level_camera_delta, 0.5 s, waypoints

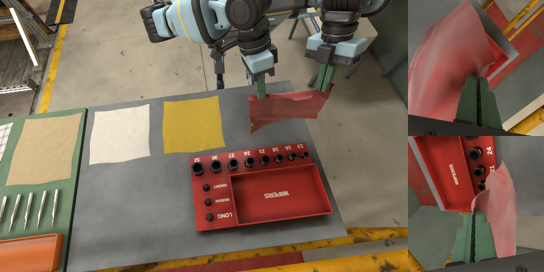R 123 449 323, 25 91 -34, -12 38 92, 2. L 293 458 346, 8 90 -42, 61 -38 -69, 2. Base. Camera 775, -5 91 41, 100 6 0

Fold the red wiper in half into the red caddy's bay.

R505560495504501502498 L512561497503499501498
